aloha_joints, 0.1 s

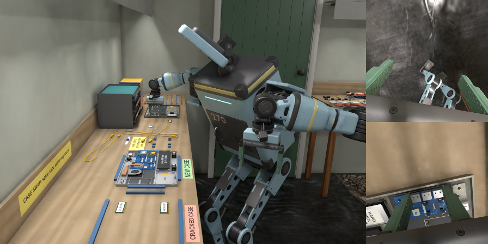R joints 117 133 -102 80 94 -76 -108, 15 -775 22, 0 0 -100, 81 -59 0, 50. L joints 137 90 -93 135 -80 100 -106, 334 389 153, 0 0 -100, 47 -88 0, 110. Torso joints 364. Base. Camera 1128 1029 591, -57 -77 -28, -80 59 1
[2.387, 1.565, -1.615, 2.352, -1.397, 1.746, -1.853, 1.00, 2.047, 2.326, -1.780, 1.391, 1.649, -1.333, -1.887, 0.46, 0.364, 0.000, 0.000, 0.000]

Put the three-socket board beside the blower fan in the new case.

[2.387, 1.565, -1.615, 2.352, -1.397, 1.746, -1.853, 1.00, 2.042, 2.328, -1.771, 1.393, 1.652, -1.339, -1.886, 0.42, 0.364, 0.000, 0.000, 0.000]
